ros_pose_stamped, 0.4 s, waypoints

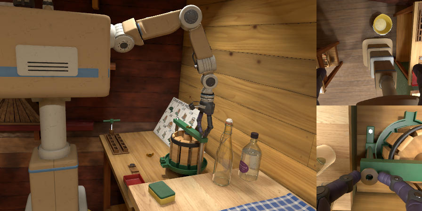R -124 -636 1081, 0 0 -100, 100 4 0, 23, tips 0 -20 146, 0 20 146. L 390 123 1491, 0 0 -100, 0 -100 0, 126, tips 0 75 146, 0 -74 147. Base. Camera -1060 -61 1476, 91 -34 -25, -33 -94 6
right_pose: {position: {x: -0.1236, y: -0.6361, z: 1.0812}, orientation: {x: 0.694, y: 0.720, z: -0.001, w: 0.001}}
right_gripper: {position: 0.0235}
right_thumb: {thumb_x: 0.0000, thumb_y: -0.0202, thumb_z: 0.1461}
right_index: {index_x: 0.0000, index_y: 0.0199, index_z: 0.1463}
left_pose: {position: {x: 0.3903, y: 0.1231, z: 1.4913}, orientation: {x: -1.000, y: 0.000, z: 0.001, w: 0.001}}
left_gripper: {position: 0.1261}
left_thumb: {thumb_x: 0.0000, thumb_y: 0.0746, thumb_z: 0.1460}
left_index: {index_x: 0.0000, index_y: -0.0741, index_z: 0.1465}
base: {forward: 0.0000, left: 0.0000, turn_left: 0.000}

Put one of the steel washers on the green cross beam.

right_pose: {position: {x: -0.1221, y: -0.6357, z: 1.0757}, orientation: {x: 0.694, y: 0.720, z: -0.001, w: 0.001}}
right_gripper: {position: 0.0087}
right_thumb: {thumb_x: 0.0000, thumb_y: -0.0149, thumb_z: 0.1445}
right_index: {index_x: 0.0000, index_y: 0.0132, index_z: 0.1442}
left_pose: {position: {x: 0.3904, y: 0.1235, z: 1.4912}, orientation: {x: -1.000, y: 0.000, z: 0.001, w: 0.001}}
